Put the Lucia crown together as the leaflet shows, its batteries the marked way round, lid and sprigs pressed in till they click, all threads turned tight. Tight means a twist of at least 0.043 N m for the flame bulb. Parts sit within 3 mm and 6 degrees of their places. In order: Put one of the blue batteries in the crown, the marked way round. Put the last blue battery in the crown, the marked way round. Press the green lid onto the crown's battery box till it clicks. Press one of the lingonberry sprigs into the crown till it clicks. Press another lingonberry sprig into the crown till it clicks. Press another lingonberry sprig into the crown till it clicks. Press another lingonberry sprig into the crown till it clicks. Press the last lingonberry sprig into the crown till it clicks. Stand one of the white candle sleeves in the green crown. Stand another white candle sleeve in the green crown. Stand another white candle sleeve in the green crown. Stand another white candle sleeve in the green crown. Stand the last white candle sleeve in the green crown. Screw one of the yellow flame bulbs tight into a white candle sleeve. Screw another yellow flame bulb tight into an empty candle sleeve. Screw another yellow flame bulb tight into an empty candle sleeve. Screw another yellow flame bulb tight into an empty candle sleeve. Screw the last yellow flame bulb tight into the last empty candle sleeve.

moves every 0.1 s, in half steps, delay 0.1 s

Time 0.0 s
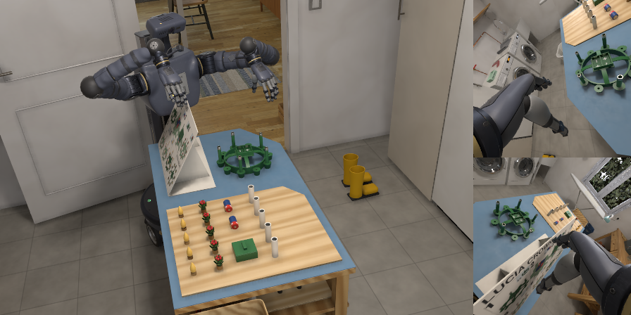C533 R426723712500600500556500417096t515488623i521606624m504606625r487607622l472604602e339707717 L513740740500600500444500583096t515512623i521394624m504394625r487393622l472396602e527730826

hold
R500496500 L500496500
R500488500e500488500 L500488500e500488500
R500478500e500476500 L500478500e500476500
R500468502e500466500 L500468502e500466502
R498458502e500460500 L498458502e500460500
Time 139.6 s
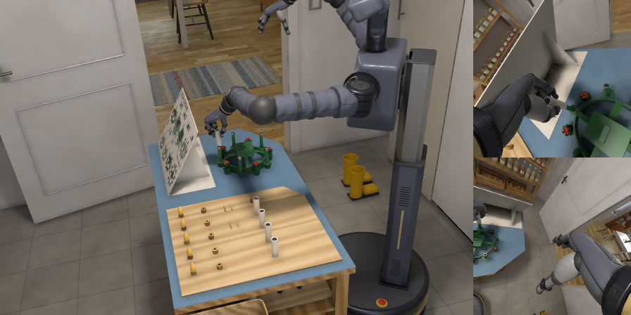C533 R530673750500600500407500536096t515488623i521606624m504606625r487607622l472604602e604657796 L465755686499600501591501459014t516468624i524440625m506438625r490457556l478458551e511687600

L500506500
L500510498
L500512498
L500514498
L500516498
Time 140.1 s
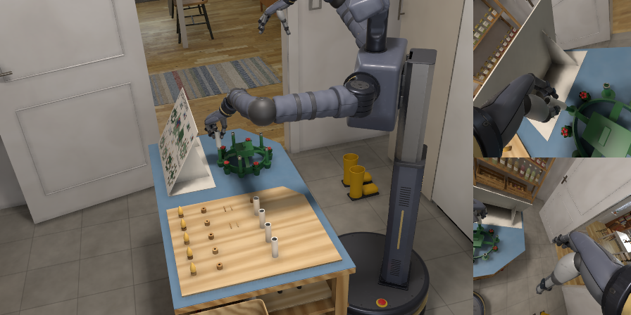C533 R530673750500600500407500536096t515488623i521606624m504606625r487607622l472604602e604657796 L465756687499600501591501459014t516468624i524440625m506438625r490457556l478458551e511688600

hold
hold
hold
L499506494
L499500494
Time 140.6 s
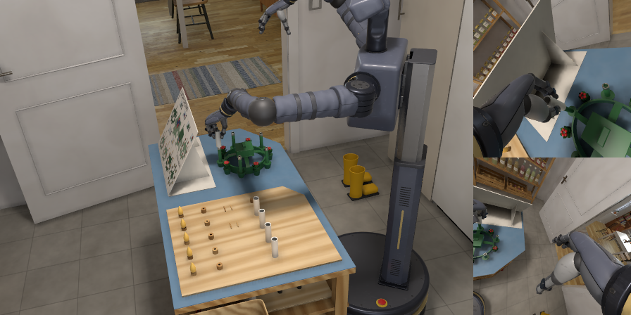C533 R530673750500600500407500536096t515488623i521606624m504606625r487607622l472604602e604657796 L465756687499600501591502459014t516468624i524440625m506439625r490457556l478458551e511688600

L499496496
L500492498t499486496i499504499m500509496
hold
hold
hold
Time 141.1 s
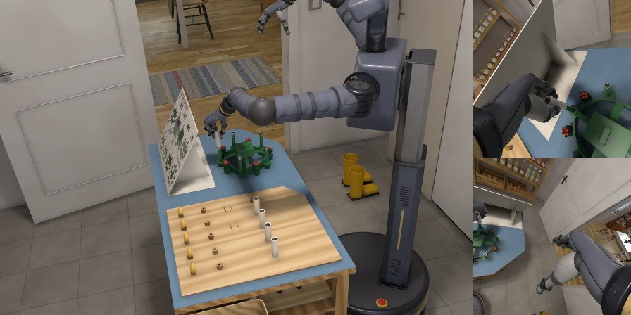C533 R530674750500600500407500536096t515488623i521606624m504606625r487607622l472604602e604657796 L465755686499600501591501459014t515468624i524440625m507438625r490457556l478458551e511688600

hold
L502500500500500498500
L503500497
L502504498
L502508500
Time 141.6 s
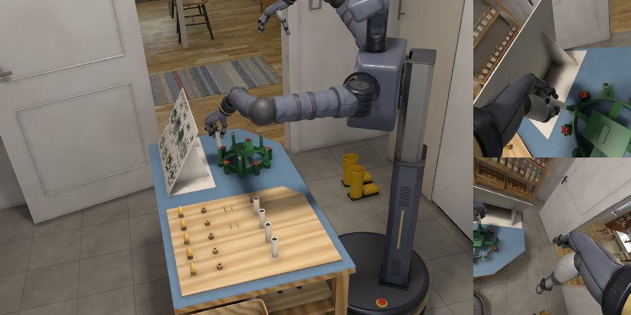C533 R530673750500600500407500536096t515488623i521606624m504606625r487607622l472604602e604657796 L466756686500600500591500459014t515468625i524440625m507439625r490457556l478458551e511688600

L500512500
L500514500
hold
L500512498
hold
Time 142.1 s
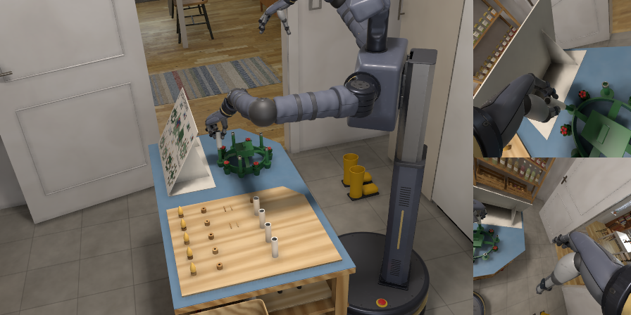C533 R531673750500600500407500536096t515488623i521606624m504606625r487607622l472604602e604657796 L466756686500600501591501459014t515469625i524441625m507439625r490457556l478458551e511688600

hold
L498498500t501485495i499503499
L500486500
L502482500
L502486500e502486498
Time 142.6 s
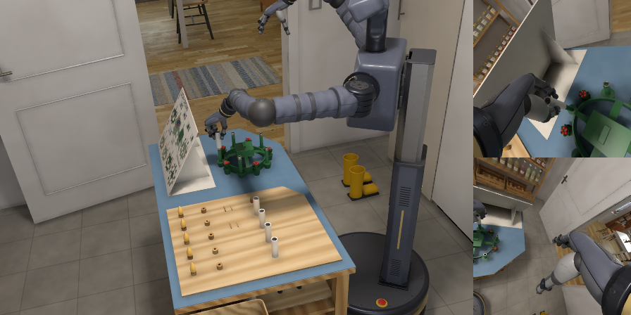C533 R530673750500600500407500536096t515488623i521606624m504606625r487607622l472604602e604657796 L466756686500600500591500459014t516468624i523440625m507439625r490457556l478458551e511688600

L500492500
hold
hold
hold
L500500502
hold
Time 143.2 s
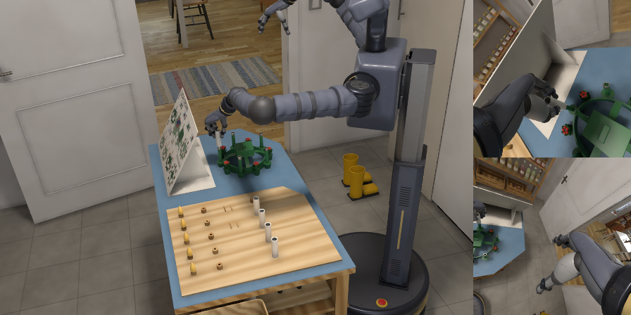C533 R530674750500600500407500536096t515488623i521606624m504606625r487607622l472604602e604657796 L466755686500600500591500459014t516468624i523440625m507439625r490457556l478458551e511687600

L500506502
L500510500
L500512500
L500512500
L502508500
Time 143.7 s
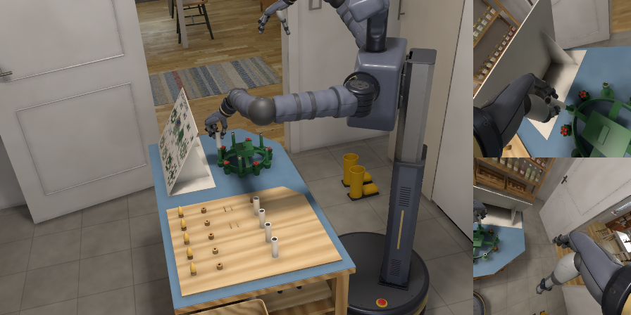C533 R530674750500600500407500536096t515488623i521606624m504606625r487607622l472604602e604657796 L466757686500600500591500459014t516468624i523440625m507439625r490457556l478458551e511688601

hold
L500500500
hold
L500502500
L500512500
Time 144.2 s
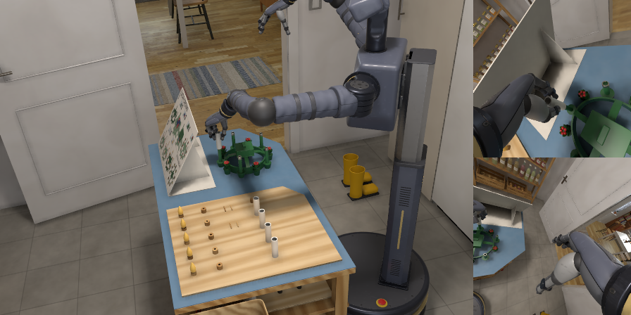C533 R530674750500600500407500536096t515488623i521606624m504606625r487607622l472604602e604657796 L466758686500600500591500459014t516468624i523440625m507439625r490457556l478458551e511688601

L500526500
L500542500
L500554500
L500556500e497524513
L502552500
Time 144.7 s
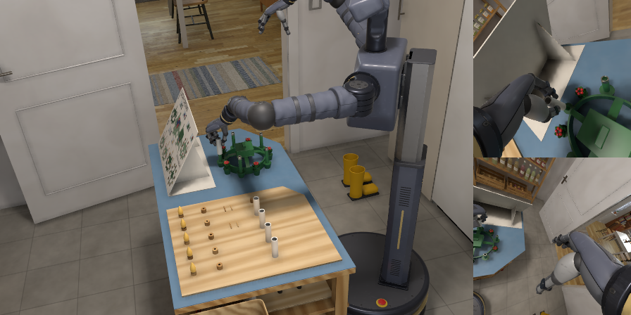C533 R530674750500600500407500536096t515488623i521606624m504606625r487607622l472604602e604657796 L465768686500600500591500459014t516468624i523440625m507439625r490457556l478458551e510694603

L502534500
L500516500t500489497i500503499m499507497
Lt500496499i500501500m500503499
Lt500501500i500499500m500499500
Lt500502500i500498500m500498500
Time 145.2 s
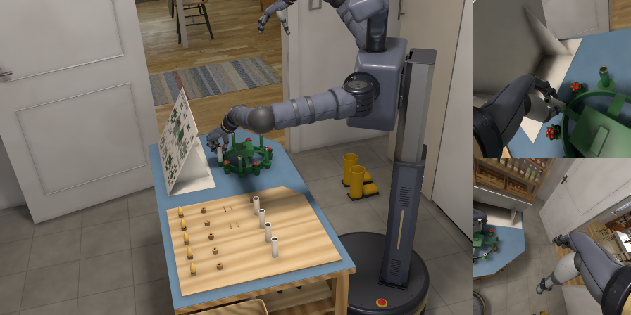C533 R530673750500600500407500536096t515488623i521606624m504606625r487607622l472604602e604657796 L465775686500600500591500459015t516468624i524439625m507438625r490457556l478458551e510697603

L500500500t500503500i500496500m500497500
Lt500504500i500495500m500496500
Lt500506500i500493500m500494500r500502504l500501501
Ll501502505
Lt499503500r500502507l500501504
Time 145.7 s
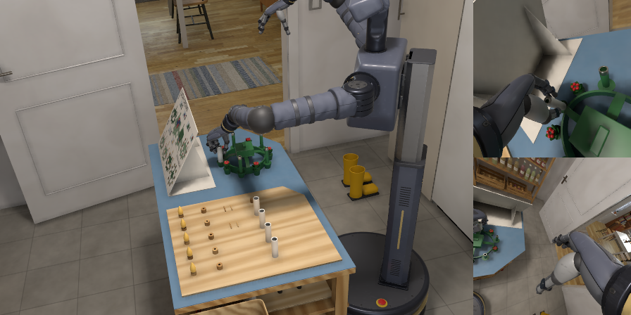C533 R530674750500600500407500536096t515488623i521606624m504606625r487607622l472604602e604657796 L465775686500600500591500459028t516475625i524432625m507432625r490458558l478459552e510697603

Lr500500504l500501503
Lr500500502l500500502
Lr500500502
Ll500500502
Lr500500502
Lr500500502l500500502
L502496500
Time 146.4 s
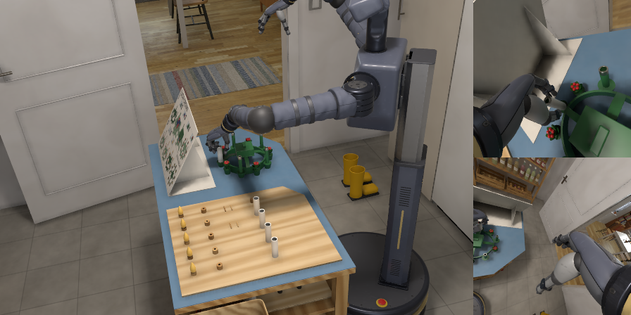C533 R530674750500600500407500536096t515488623i521606624m504606625r487607622l472604602e604657796 L465775686500600500591500459031t515477625i524430625m507430625r490459565l478460558e510697603

L502480500l501500501
L502460498i500499500m500499500r500501501
L507440496498502500500l501501501
L518428488498506500500e508458472
L545432464500512500500e519456445
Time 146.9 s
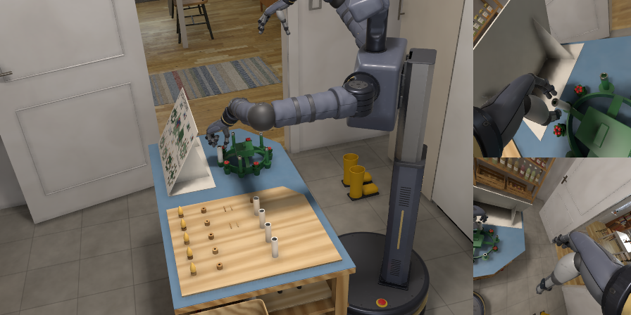C533 R530674750500600500407500536096t515488623i521606624m504606625r487607622l472604602e604657796 L467762685500600500590500457032t515477625i524430625m507429625r490460566l479461560e511690600

L572444437500516500500
L586458416500522500500
L587470401500526498500
L581482392500528498500
L572488388500528498500e599508380
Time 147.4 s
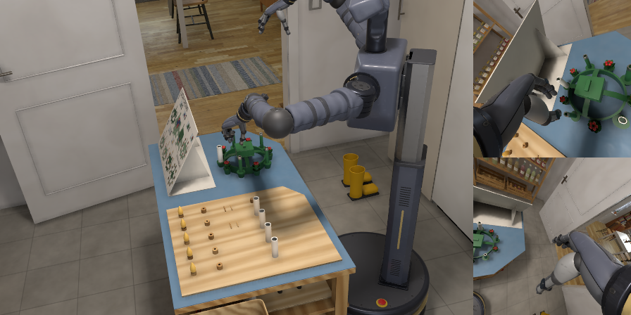C533 R530673750500600500407500536096t515488623i521606624m504606625r487607622l472604602e604657795 L488752662499600500580501440032t515477625i524430625m507429625r490460566l479461560e526687570

L562494380500526498500
L553498376500524498500
L543506370500516498500
L531508368500510498500
L518514365e637544452
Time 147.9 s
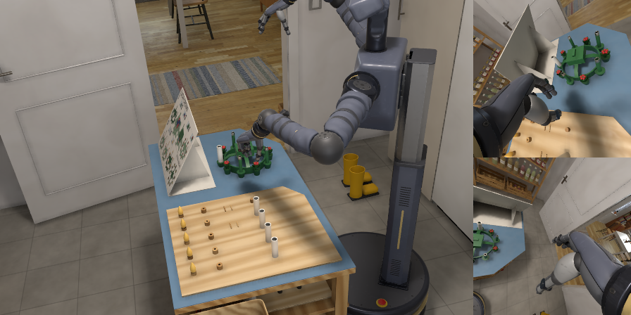C533 R530673750500600500407500536096t515488623i521606624m504606625r487607622l472604602e604656796 L501751628499600500568501426032t515477625i524430625m507429625r490460566l479461560e562695544

L506520368e618540470
L498528388
L493532411
L491534441
L492534465
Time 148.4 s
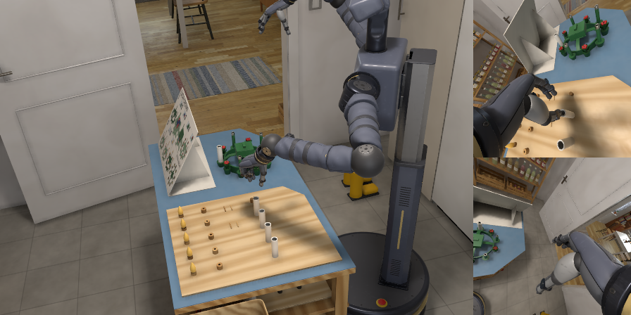C533 R530673750500600500407500536096t515488623i521606624m504606625r487607622l472604602e604657796 L501759601500600500567500426032t515477625i524430625m507429625r490460566l479461560e582701540

L497530484
L499524496
L500516500
L500510502
hold
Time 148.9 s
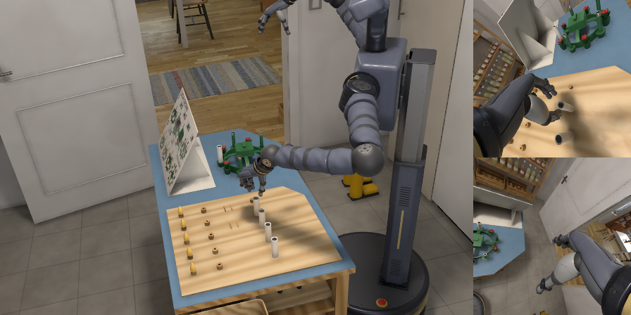C533 R530673750500600500407500536096t515488623i521606624m504606625r487607622l472604602e604657796 L501765599500600500567500426032t515477625i524430625m507429625r490460566l479461560e582700540

L500500500
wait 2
L500514500
L500528500e496506501
L502538502
L500542502502500502500
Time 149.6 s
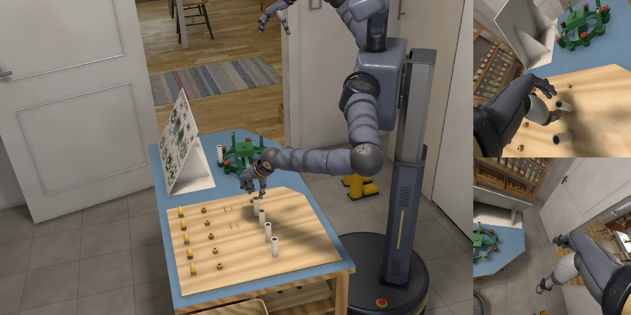C533 R530673750500600500407500536096t515488623i521606624m504606625r487607622l472604602e604656796 L501768599500600500567500426032t515477625i524430625m507429625r490460566l479461560e581701540

L502544500
L500538500t500499500e476486503
L500526500t500494499i500502500m499502500r500500499l500500499e478484503
L500514500t500498500m500502500l500499500e490496502
Lt500494499i500502500m500502500l500500499e498500500
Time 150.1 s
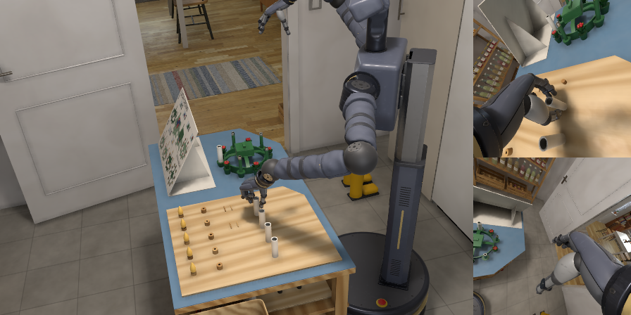C533 R530674750500600500407500536096t515488623i521606624m504606625r487607622l472604602e604657796 L501778600500600501567501426029t515474624i524430625m506430625r490460566l479461559e576698540

Lt500501500l500500501
hold
Lt500498500i500504500m500504500r500500501
Li500505500m500505500
Lm500505500
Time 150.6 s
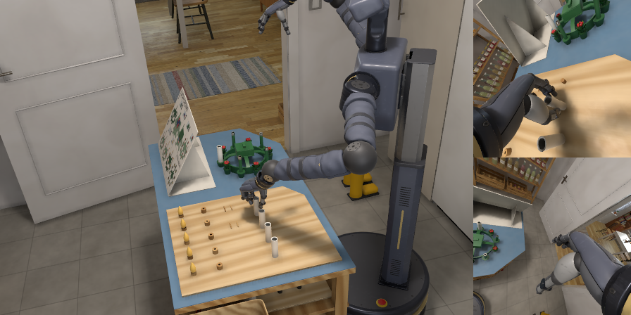C533 R530674750500600500407500536096t515488623i521606624m504606625r487607622l472604602e604656796 L501779599499600501567501426022t515471624i524435625m507434625r490460566l479461560e576698540

Lt500497500i500505500m500505500
Lt500497500i500505500m500505500
Lt500502500i500505500m500505500
Lt500499500i500501500m500501500l500500499
Lt501492498i499502499m500502498r500499498l500500498
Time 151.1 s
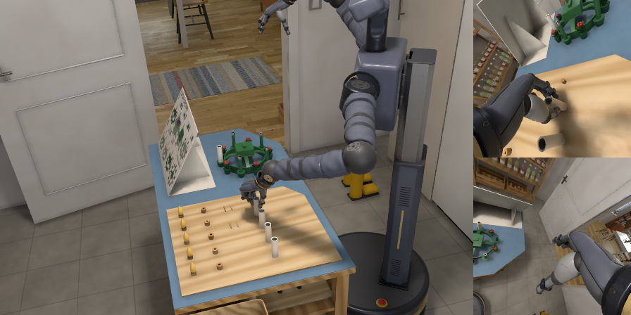C533 R530674750500600500407500536096t515488623i521606624m504606625r487607622l472604602e604656796 L501778600499600501567501426017t515472624i524440626m507440626r490460566l479461560e576698540

Lt501485496i499503498m499504497r500500497l501500497
Lt501485495i499506498m499506497
Lt501486496i499507498r500500497l501499497
Lt500488497m500507498r500500497
Lr500500497l500500498
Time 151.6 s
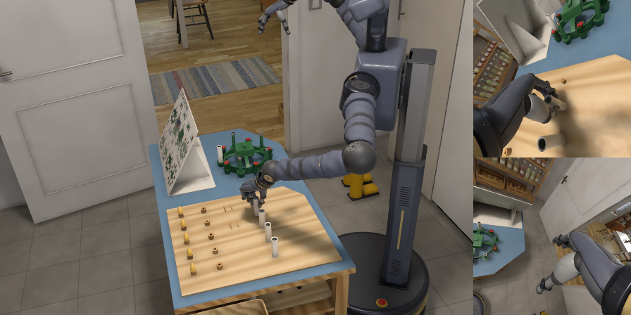C533 R530673750500600500407500536096t515488623i521606624m504606625r487607622l472604602e604656796 L501779599499600501567501426014t516468624i524439625m506439625r490460562l479460556e576698540

Lr500500497l500500498
hold
Lt500487496r500500497l500499498
L500492502
L500484502
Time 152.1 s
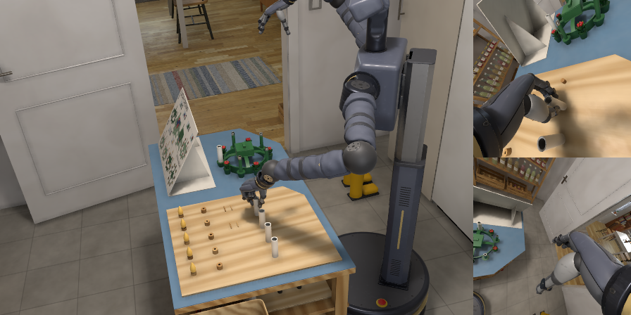C533 R530673750500600500407500536096t515488623i521606624m504606625r487607622l472604602e604656796 L501778599499600501567501426014t516468624i524440625m506440625r491460559l479460553e576698540

L500468500r499499499l500499498
L500452502
L499434513
L494422530r500499499l500499499
L486420558e470498504
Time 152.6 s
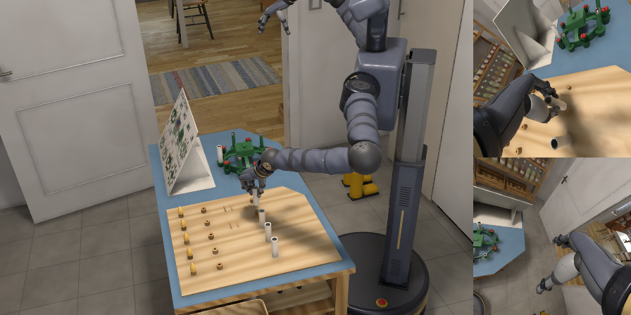C533 R530673750500600500407500536096t515488623i521606624m504606625r487607622l472604602e604656796 L500766602499600501567501426014t515468624i524440625m506439625r490459557l478459551e580698540

L481426584e439494511
L475440602r500498499e414488521
L475456610
L474468616
L474478618
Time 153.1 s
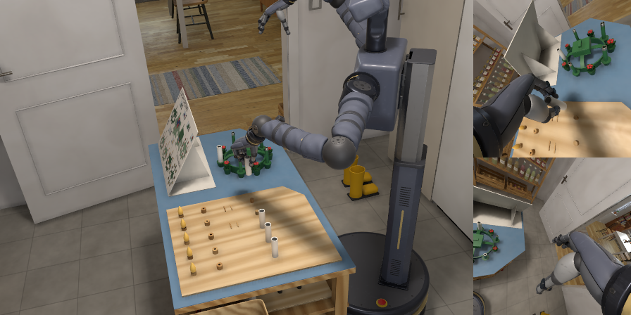C533 R530673750500600500407500536096t515488623i521606624m504606625r487607622l472604602e604657796 L494749630500600500567501426014t515468624i524440625m506439625r490457556l478458551e556693546

L472484619500500500500
L474492618
L477500603
L481508584
L488514558e454490551
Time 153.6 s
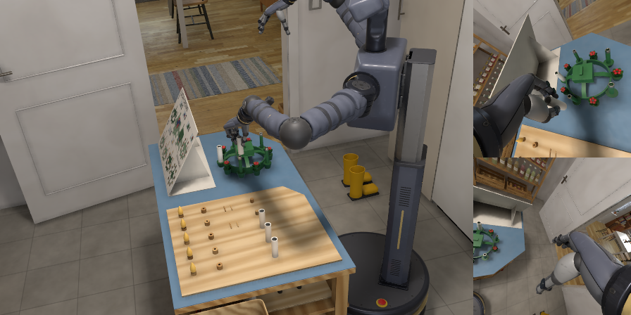C533 R530674750500600500407500536096t515488623i521606624m504606625r487607622l472604602e604657796 L487747659500600500567500426014t515468624i524440625m506439625r490457556l478458551e530687565

L492516537
L496518517
L499520504
L500516498
L502510498
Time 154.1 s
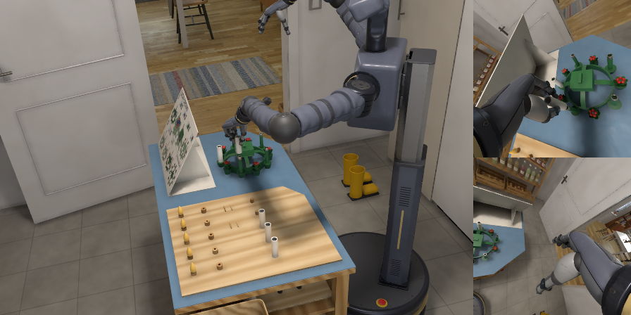C533 R530674750500600500407500536096t515488623i521606624m504606625r487607622l472604602e604657796 L486752664500600500567500426014t515468624i524440625m506439625r490457556l478458551e526687570

L502506500
hold
L500500500
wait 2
L500506500
L500512500t499487496
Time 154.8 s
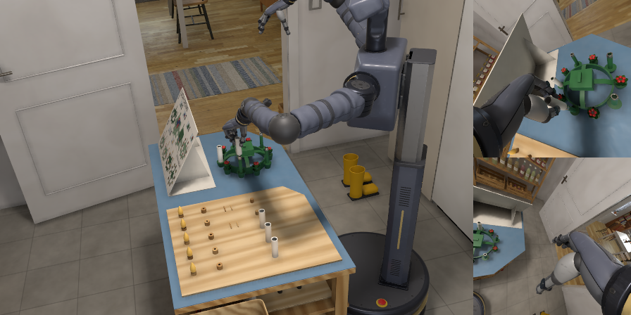C533 R530674750500600500407500536096t515488623i521606624m504606625r487607622l472604602e604657796 L486753664500600500567500426014t515468624i524440625m506439625r490457556l478458551e526688570

L502512500
L500508500
L500508500
L500510500
L500512500
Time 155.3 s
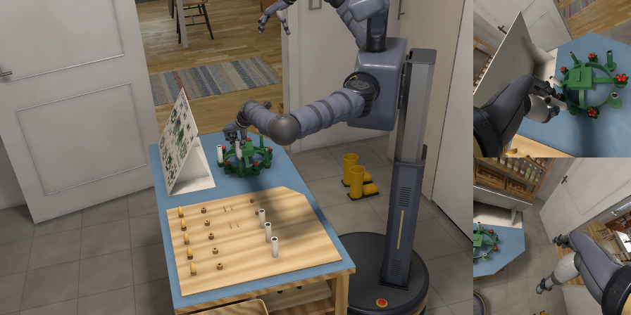C533 R530674750500600500407500536096t515488623i521606624m504606625r487607622l472604602e604657796 L486756664500600500567500426014t514468624i524440625m506439626r490457556l478458551e525689570

L500512500
hold
hold
hold
L502514500
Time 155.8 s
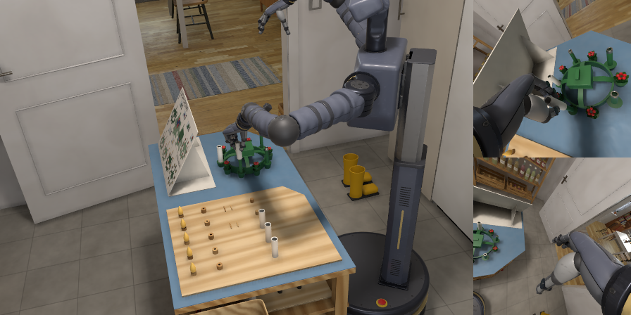C533 R530674750500600500407500536096t515488623i521606624m504606625r487607622l472604602e604657796 L486758664500600500567500426014t514468624i524440625m506439626r490457556l478458551e525690571

L500528500
L500544500
L500552500
L500556500e492516510
L500550500
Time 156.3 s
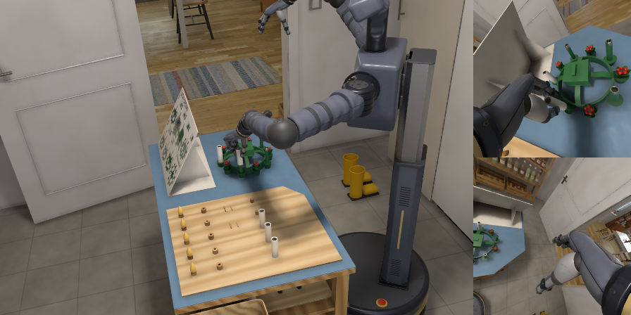C533 R530674750500600500407500536096t515488623i521606624m504606625r487607622l472604602e604657796 L486767664500600500567500426014t514468624i524440625m506439626r490457556l478458551e524693572

L500534500
L500518500t501491497i499505498m500505497
Lt500497499i500502499m500502499
Lt500501500i500499500m500499500
Lt500502500i500497500m500498500
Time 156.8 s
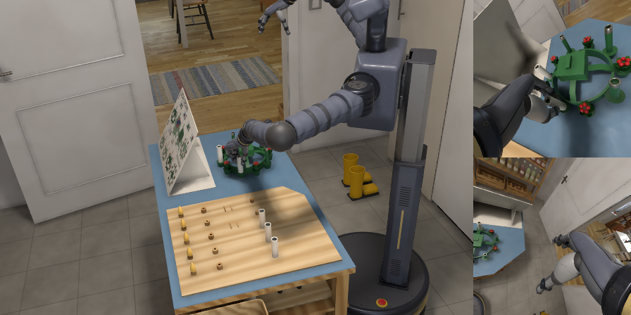C533 R530673750500600500407500536096t515488623i521606624m504606625r487607622l472604602e604657796 L486775664500600500567500426015t515469624i524440625m506439625r490457556l478458551e523696574

Lt500503500i500496500m500496500
Lt500504500i500495500m500495500
Lt500506500i500493500m500492500r500502504l500502504
Lt500504500m500495500r500501504l500501503
Lr500502507l501502506
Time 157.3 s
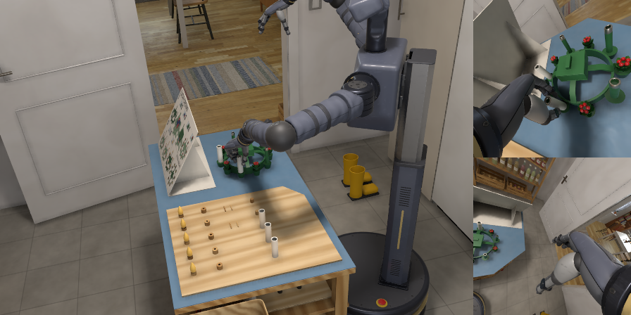C533 R530674750500600500407500536096t515488623i521606624m504606625r487607622l472604602e604657796 L486775664500600500567500426028t514475624i524432625m506432625r490458558l478459552e523696574

Lr500500504l500500503
Lt501500500r500500504l500500503
Lr500500502l500500502
Lr500500502
hold
Lr500501501l501500501
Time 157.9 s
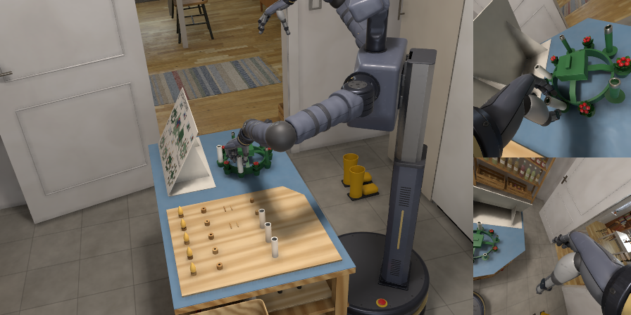C533 R530674750500600500407500536096t515488623i521606624m504606625r487607622l472604602e604657796 L486775664500600500567500426031t515476624i524430625m506430625r490459565l478460558e523696574

L500496500r500501501
L500482500
L502464498t500501500i500499500m500499500r500500501l500501501
L504446489500502500500
L507436474
L513448438500506500500
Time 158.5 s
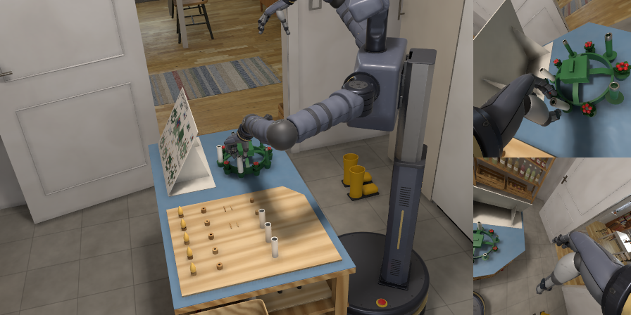C533 R530674750500600500407500536096t515488623i521606624m504606625r487607622l472604602e604657796 L487766663500600501567501425032t515477624i524429625m506430625r490460566l479461559e526692569

L522466403500510500500
L528480381500512500500
L528486375500512498500
L528492375500514498500
L528496375498516498500
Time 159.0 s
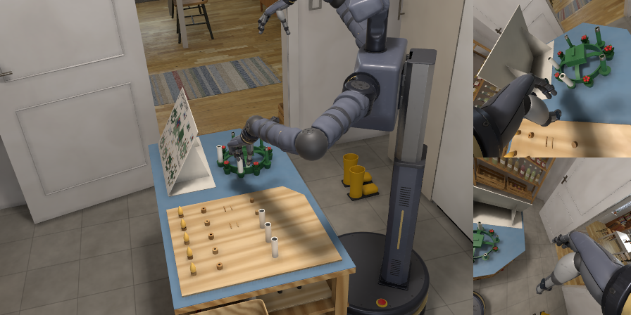C533 R530673750500600500407500536096t515488623i521606624m504606625r487607622l472604602e604657796 L493758634499600501559501420033t515477624i524429625m506429625r490460566l479461560e553694548

L528498373498516498500
L528500373500516498500e604522469
L528504373500516500500e594528480
L526508376500514500500e579528489
L523510391500510498500
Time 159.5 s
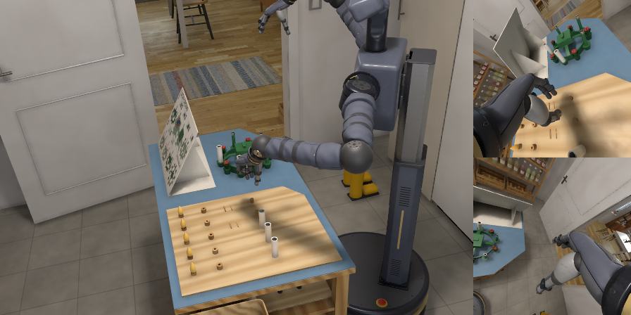C533 R530673750500600500407500536096t515488623i521606624m504606625r487607622l472604602e604657796 L500758600499600501547501412033t515477624i524429625m506429625r490460566l479461560e581700540

L520512412500508498500
L515516435498506498500
L509518457
L504520479
L500520492
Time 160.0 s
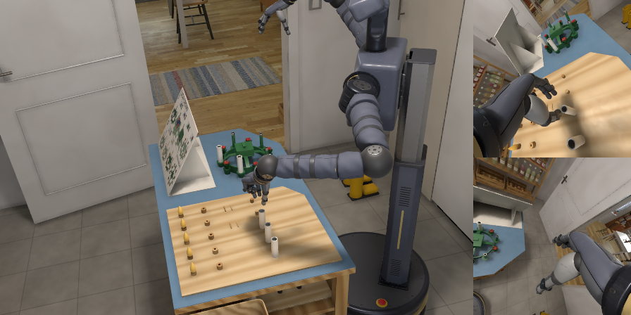C533 R530674750500600500407500536096t515488623i521606624m504606625r487607622l472604602e604656796 L505761582499600501542501409033t515477624i524429625m506429625r490460566l479461560e588702539

L500516500
L500510502
L500506500
L500502500
hold
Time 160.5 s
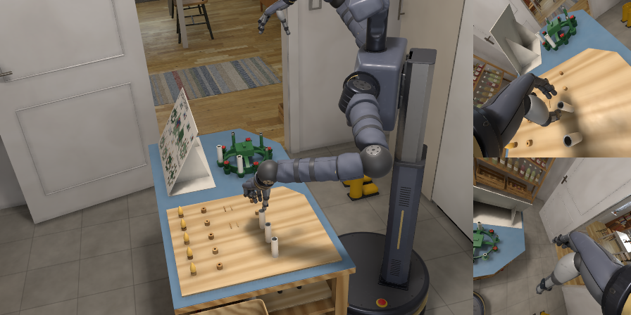C533 R530674750500600500407500536096t515488623i521606624m504606625r487607622l472604602e604656796 L505765581500600500542500409033t515477624i524429625m506429625r490460566l479461560e587702539

hold
L500512500
L502526500
L504538499
L504544499
